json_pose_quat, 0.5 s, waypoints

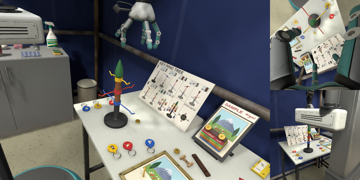R 494 -178 1164, -1 0 -100, 100 -8 -1, 124, tips 0 -71 147, 112 -37 129, 41 56 147, -41 56 147, -113 -36 129. Base. Camera 35 -673 1291, 62 64 -45, 76 -64 11
{"arm": {"position": [0.494, -0.178, 1.164], "rotation": [0.004, -0.736, -0.677, 0.001], "gripper": 0.124, "thumb": [0.000, -0.071, 0.147], "index": [0.112, -0.037, 0.129], "middle": [0.041, 0.056, 0.147], "ring": [-0.041, 0.056, 0.147], "little": [-0.113, -0.036, 0.129]}, "base": [0.000, 0.000, 0.000]}

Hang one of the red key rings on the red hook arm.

{"arm": {"position": [0.573, -0.179, 1.124], "rotation": [0.076, -0.729, -0.679, 0.040], "gripper": 0.088, "thumb": [0.000, -0.057, 0.147], "index": [0.112, -0.036, 0.130], "middle": [0.028, 0.039, 0.147], "ring": [-0.028, 0.039, 0.147], "little": [-0.112, -0.036, 0.130]}}
